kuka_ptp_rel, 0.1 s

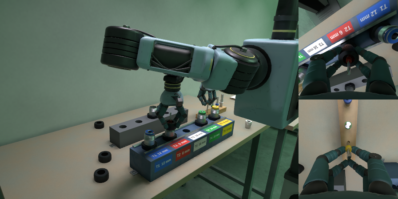R joints 87 60 -101 98 86 -77 -141, 484 -301 88, 0 0 -100, -100 1 0, 8, tips 19 -12 130, 19 13 131, -19 6 128, -19 -5 128. L joints 110 55 -116 136 -89 75 139, 334 164 144, 0 0 -100, 49 87 0, 27, tips 20 22 129, 19 -22 130, -19 -21 130, -19 23 131. Torso joints 707. Base. Camera -191 751 490, 71 -64 -31, -67 -75 2

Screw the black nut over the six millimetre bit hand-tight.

R: PTP_REL {A1 2.37, A2 0.46, A3 0.59, A4 2.21, A5 1.36, A6 -2.42, A7 1.60}
R: GRIP(0.0)
L: PTP_REL {A1 0.12, A2 -0.14, A3 -0.22, A4 -0.03, A5 0.03, A6 -0.19, A7 -11.73}
L: GRIP(12.5)
L: SET_thumb({thumb_x 0.1, thumb_y -3.6, thumb_z -2.6})
L: SET_index({index_x 0.0, index_y 3.5, index_z -4.0})
L: SET_middle({middle_x 0.0, middle_y 4.0, middle_z -4.0})
L: SET_ring({ring_x 0.0, ring_y -4.1, ring_z -4.0})
